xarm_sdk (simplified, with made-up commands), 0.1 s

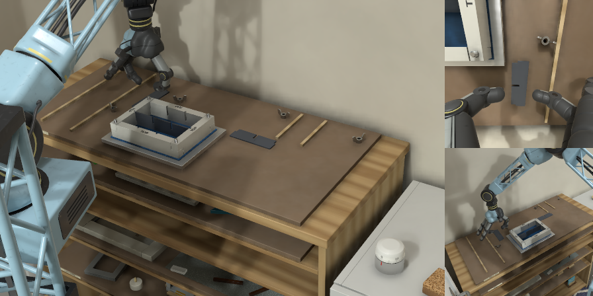R 836 29 60, 0 1 -100, 39 92 1, 48, tips 0 -37 158, 30 123 159, 0 34 160, -30 124 157. Camera -851 -687 1010, 80 25 -54, 25 -97 -6
arm.set_servo_cartesian([835.8, 29.4, 59.9, 179.3, -0.5, 157.3])
arm.set_gripper_position(268)
arm.move_thumb(0.0, -37.0, 157.7)
arm.move_index(30.3, 122.7, 158.8)
arm.move_middle(0.0, 34.3, 160.2)
arm.move_ring(-30.3, 124.4, 157.2)

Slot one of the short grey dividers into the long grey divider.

arm.set_servo_cartesian([836.0, 29.5, 47.7, 179.3, -0.5, 157.2])
arm.set_gripper_position(271)
arm.move_thumb(0.0, -36.9, 158.4)
arm.move_index(30.3, 125.2, 157.1)
arm.move_middle(0.0, 34.4, 160.1)
arm.move_ring(-30.3, 123.9, 157.5)
